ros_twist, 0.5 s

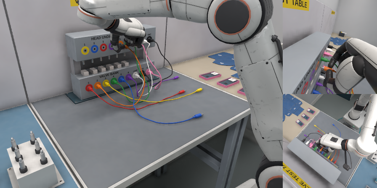R 743 53 1059, 45 -21 -87, 9 -96 28, 0, tips 24 51 155, 26 79 157, 9 64 90, -14 61 81, -31 59 73. Base. Camera -83 460 1312, 77 -45 -45, -50 -87 1

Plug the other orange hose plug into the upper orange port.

twist: {linear: {x: 0.024, y: 0.002, z: 0.001}, angular: {x: 0.01, y: -0.02, z: -0.04}}
gripper: {position: 0.000}
thumb: {thumb_x: 0.000, thumb_y: 0.000, thumb_z: 0.000}
index: {index_x: 0.000, index_y: 0.000, index_z: 0.000}
middle: {middle_x: 0.000, middle_y: 0.000, middle_z: 0.000}
ring: {ring_x: 0.000, ring_y: 0.000, ring_z: 0.000}
little: {little_x: 0.000, little_y: 0.000, little_z: 0.000}
cmd_vel: {linear: {x: 0.000, y: 0.000}, angular: {z: 0.000}}
